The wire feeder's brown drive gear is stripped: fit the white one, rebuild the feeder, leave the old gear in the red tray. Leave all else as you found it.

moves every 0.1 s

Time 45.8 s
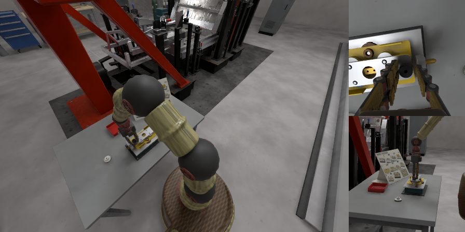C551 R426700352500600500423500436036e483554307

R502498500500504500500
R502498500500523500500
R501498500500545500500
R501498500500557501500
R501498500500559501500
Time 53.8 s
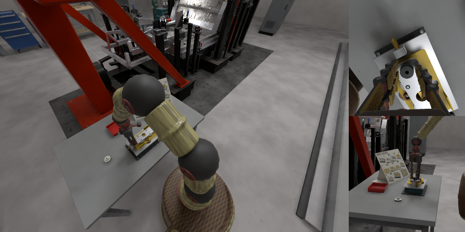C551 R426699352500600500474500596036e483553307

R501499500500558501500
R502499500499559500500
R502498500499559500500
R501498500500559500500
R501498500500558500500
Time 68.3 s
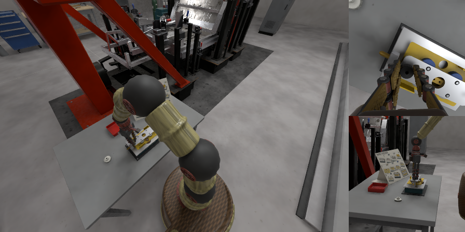C551 R426699352500600500525500597026e483553307

R501498499500500500492
hold
hold
R501498499500477500500
R501498499500453500500
R501498499501441500500
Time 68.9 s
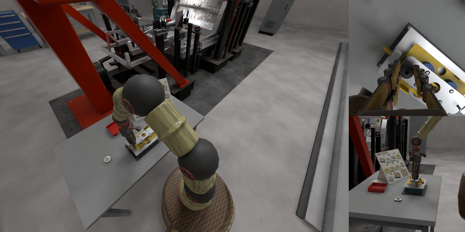C551 R426699351500600499495501600025e483553307

R501498499501441500500
R501498500501441500500
R501498500500440501500
R501498500500440501500
R501498500501441501500
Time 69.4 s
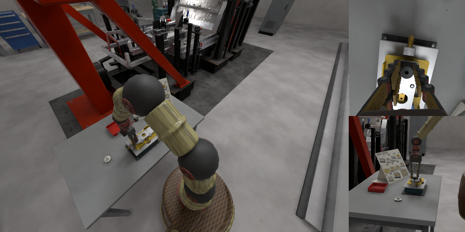C551 R426699352500600499411501545025e483553307

R501498500501442501500
R500498500501441501500
R500498501501441501500
R500497501501445500500
R500495501500465501500
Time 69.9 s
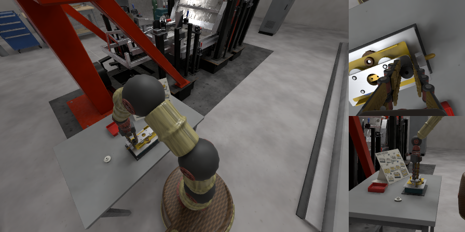C551 R426699352501600500415500447025e482553307

R500492500500486501500
R500492500
hold
hold
hold
R498490498500502501500
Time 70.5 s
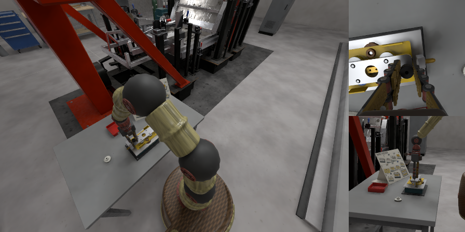C551 R426698351500600500423500436025e483552306

R493483493500504501500
R482482479500510500500
R472488465500517500500
R464499456500522500500
R461510454499525501500
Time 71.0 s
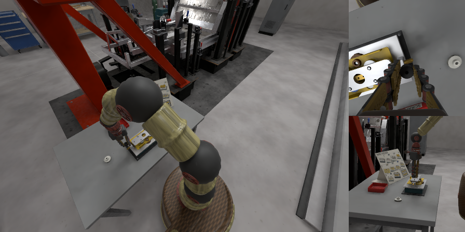C551 R415692339500600501411501454025e481551299

R463525456499526501500
R467536462499526501500
R476548471499525501500
R484553480499522502500
R493549489499516502500
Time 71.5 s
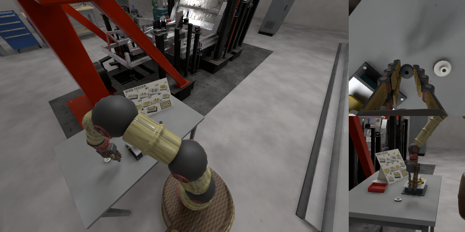C551 R401712322501600500400501496025e464563297

R498540496500509501500
R501527500
R502517500500501501500
R501506500
hold
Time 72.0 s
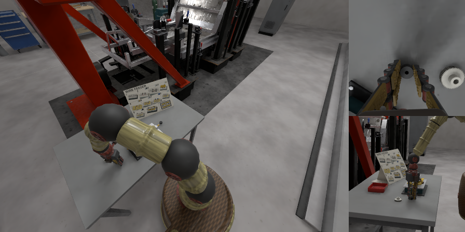C551 R400726320500600500400500504025e457571299

R502500500
hold
R502500500500500500514
R502500500500500500512
hold
hold
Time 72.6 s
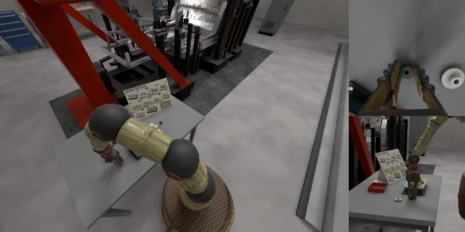C551 R399726321500600500400500504027e457571299

hold
hold
R501496500
R501488500
R502476500500500500534
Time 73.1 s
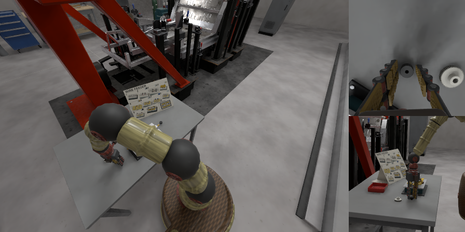C551 R400724320500600500400500504038e458570299

R504460503500502500500
R508448507500505500500
R516444517500510500500
R526447527500514500500
R535457538500517500500
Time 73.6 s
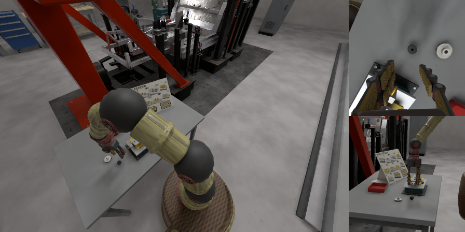C551 R407699329499600500402499519056e472556297

R541468544499518499500
R545480548499519499500
R545487550500519499500
R546494549501519499500
R546499548501519499500
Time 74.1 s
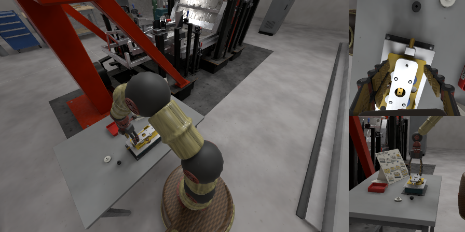C551 R428692353499600499414499550072e487550304

R542504543500518499500
R535508536500517499500
R524510525501514499500
R515510515501510499500
R507506506
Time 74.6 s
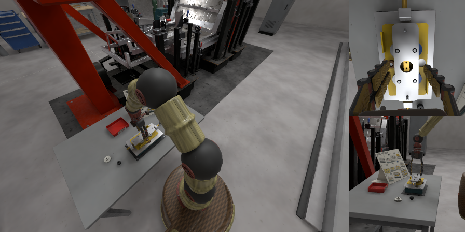C551 R440696366499600499427500569072e490552312

hold
hold
hold
R502502500
R503506500501500499500
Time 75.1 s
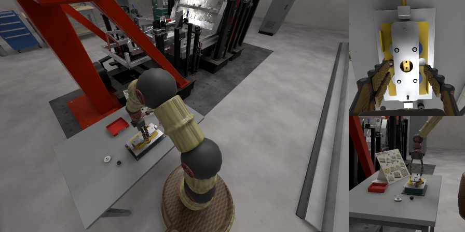C551 R441698367500600500428500570072e490552313

R503509500
R502510500
R501509500
R501508500
R501505500
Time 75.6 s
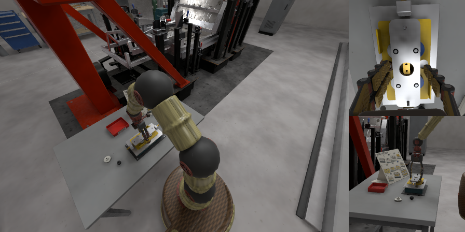C551 R441703367501600500428500570072e488555315

R502503500500500500479
hold
hold
hold
R501499499
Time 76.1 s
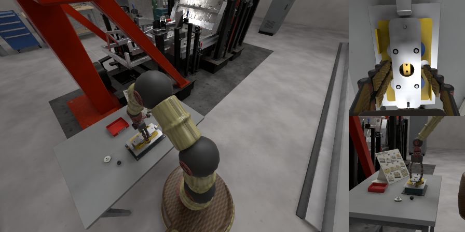C551 R441704367501600500428500570070e488555315

hold
hold
hold
hold
hold
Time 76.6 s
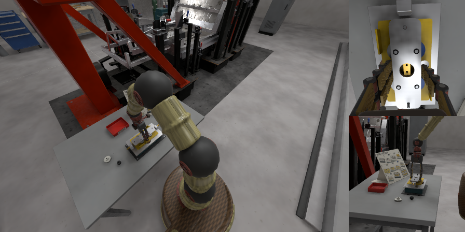C551 R441704367501600500428500570058e488555315

R502497500500500500490
R502492500
R501485499
R499477496
R496474490
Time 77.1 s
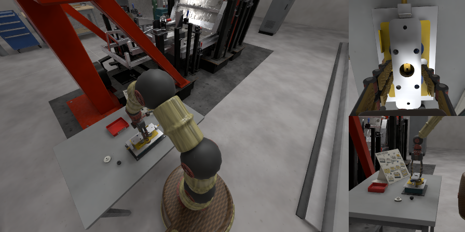C551 R441698366501600501428500570058e489553312

R487478474
R477485458
R471492446
R468495441
R468498440
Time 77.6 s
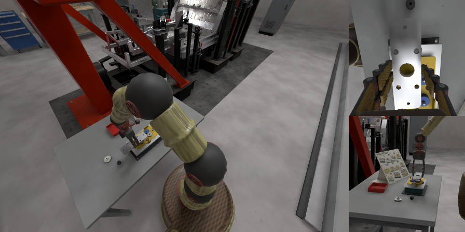C551 R428693342502600502428500570058e488548301

R468501440498500501500
R469505440
R468507440
R469511441
R469515441
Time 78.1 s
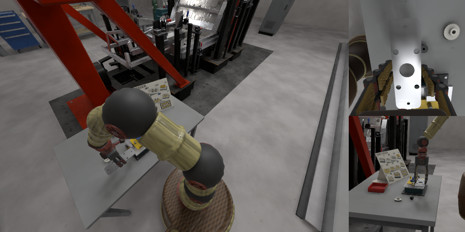C551 R413697315502600501428500570058e479550290

R471522443
R472529447
R476538454
R481545463
R489545477
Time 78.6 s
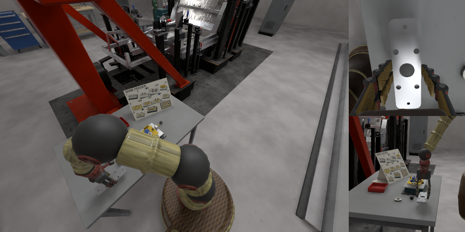C551 R400716289502600501428501570058e463561281

R496539489
R500527498
R502517500
R502507500
R501501500
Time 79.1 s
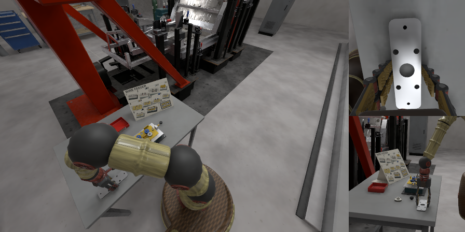C551 R399727287501600500428501570058e455569281

hold
hold
R501501500500500500515
R501501500500500500511
hold
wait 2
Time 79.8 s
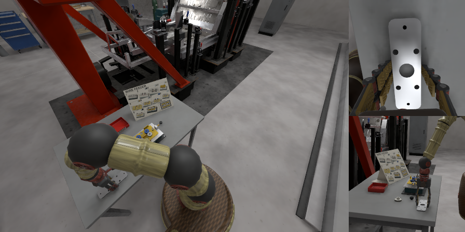C551 R398727288501600500428501570060e454570281

hold
hold
hold
R502494500
R502486500
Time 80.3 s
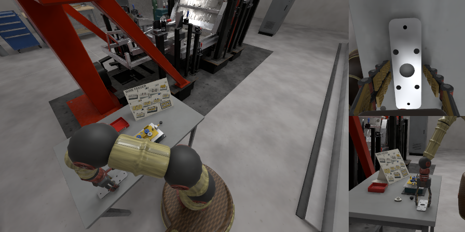C551 R399727288501600500428501570069e455570281

R502475502500501501477
R503467505500502501500
R508464515500507500500
R515465530500515499500
R520468544500522499500
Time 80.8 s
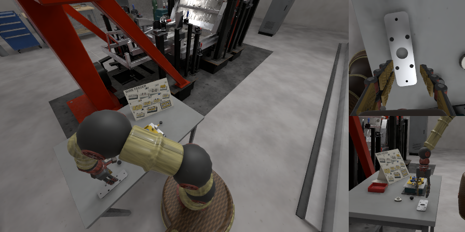C551 R402711296500600500439500579052e465560283

R522472551500526500500
R524475553500528500500
R525477554501529499500
R525479555501528499500
R525482556501528499500
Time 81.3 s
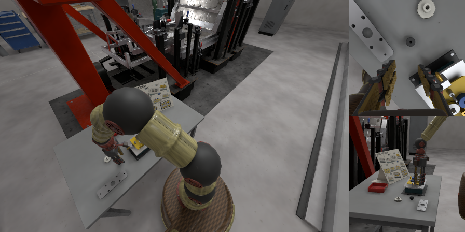C551 R413699323500600499484501599046e477552293

R526485556501529499500
R526486557501529499500
R526487556501529499500
R526490556501528499500
R523495552501527500500
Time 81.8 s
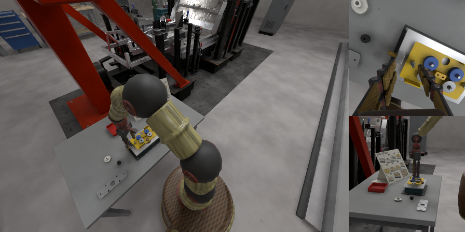C551 R424694349500600499529501596046e485551304

R521501545501525500500
R515505533502520499500
R509509519502512499500
R504508508501505499500
R502504502501502500500
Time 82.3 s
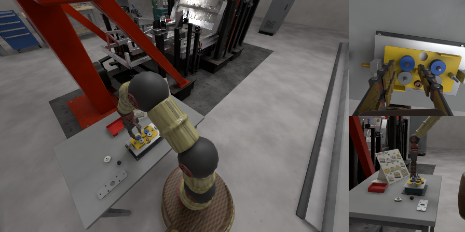C551 R431697363501600500556500583046e485554311

hold
hold
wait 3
R502499500
hold
hold
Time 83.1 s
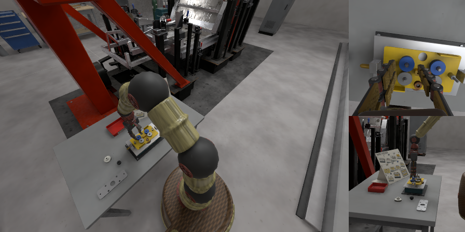C551 R431697363501600500556499583046e485554312

R501498501
hold
R501499500
R502503499499500500500
R502508499
